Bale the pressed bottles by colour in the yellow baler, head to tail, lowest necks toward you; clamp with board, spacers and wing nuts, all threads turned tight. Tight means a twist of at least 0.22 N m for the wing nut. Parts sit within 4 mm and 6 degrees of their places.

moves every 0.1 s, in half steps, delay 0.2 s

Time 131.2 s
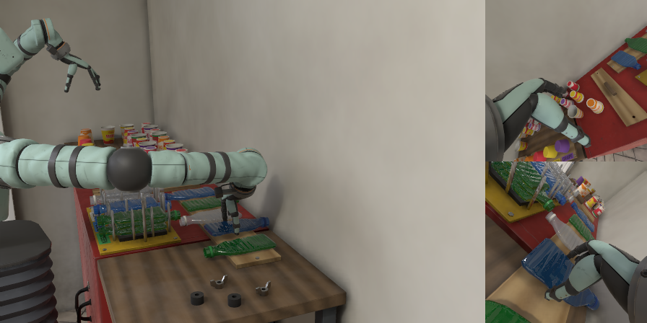C514 R490618554500600500462500593046t513499605i513579605m506537558e442565493 L371543658500600500416500446081t513510603i518411604m503410605e293532679

R492404502
R482394505m500500497
R455398516
R426412526e484456471
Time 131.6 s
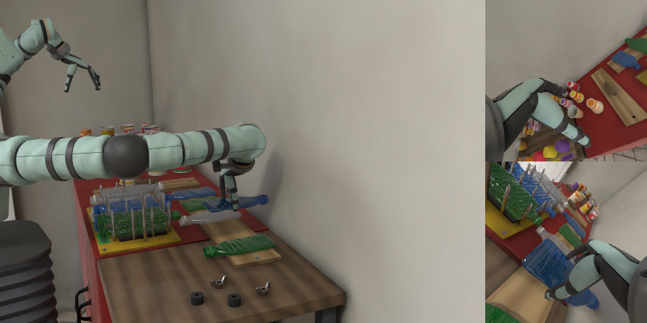C514 R489600555501600500463500593046t513500605i513579606m506537556e441556491 L371543658500600500416500446081t513510603i518411604m503410605e293532679

R402444533e480468465
R386474538m500501499e482482465
R382490542
R380496542
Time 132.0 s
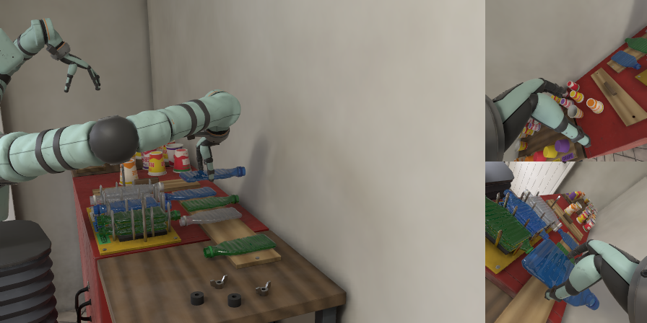C514 R469587562501600500463501593046t513500605i513579606m506537554e437549483 L371543658500600500416500446081t513510603i518411604m503410605e293532679

R380500542
R380500542
R382502542
R388508540502500502500
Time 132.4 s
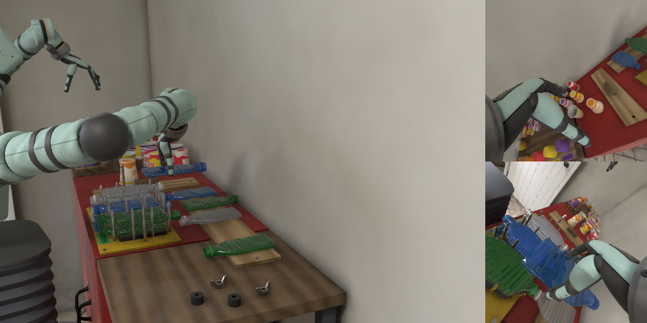C514 R440587572501600500463501593046t513500605i513579606m506538553e435547480 L371543658500600500416500446081t513510603i518411604m503410605e293532679

R414530529
R447550517
R474548507
R492532500
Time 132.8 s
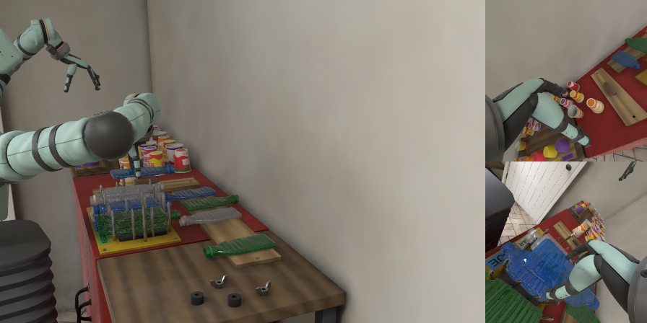C514 R425594578501600500463501593046t513500605i513579606m506538553e437549484 L371543658500600500416500446081t513510603i518411604m503410605e293532679

R498514498
hold
hold
hold
